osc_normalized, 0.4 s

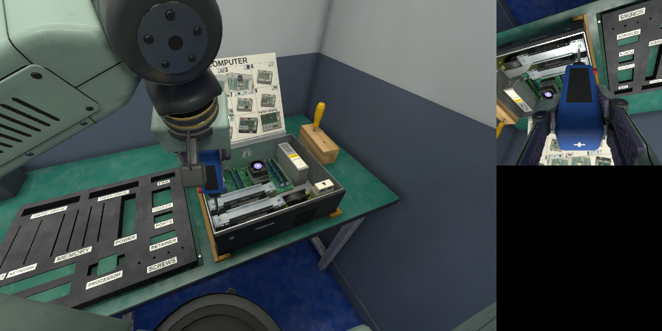R 500 -56 270, 38 -10 -92, 26 97 0, 41. Base. Camera 233 -30 512, 67 -26 -69, -36 -93 0

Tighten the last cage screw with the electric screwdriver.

[-0.004, 0.007, -0.020, 0.000, 0.000, 0.000, 0.59, 0.000, 0.000, 0.000]
